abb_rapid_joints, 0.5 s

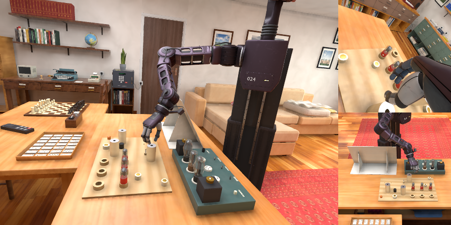R joints 83 68 -123 106 26 -46 95, 477 -346 927, 0 1 -100, 95 -31 -1, 23, tips 13 24 103, 19 60 105, 5 60 104, -9 34 55, -18 33 49. Torso joints 790. Base. Camera 1074 27 1259, -85 -44 -28, -48 88 8
MoveAbsJ [83.3,68.2,-122.9,106.2,25.6,-45.7,95.1], vmax, fine, tool0;
g_MoveTo 23.3;
Set_thumb [13.2,23.9,102.9];
Set_index [19.4,59.6,104.6];
Set_middle [4.9,60.0,103.8];
Set_ring [-8.6,33.8,54.7];
Set_little [-18.0,32.8,48.9];
Set_torso [790.4];
Set_base [0.0,0.0,0.0];

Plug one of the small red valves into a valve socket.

MoveAbsJ [82.2,54.6,-121.6,76.5,44.3,-35.3,84.7], vmax, fine, tool0;
g_MoveTo 34.5;
Set_thumb [13.0,15.8,104.5];
Set_index [19.6,63.3,104.9];
Set_middle [4.9,62.8,105.4];
Set_ring [-8.7,34.0,55.1];
Set_little [-17.8,32.8,50.0];
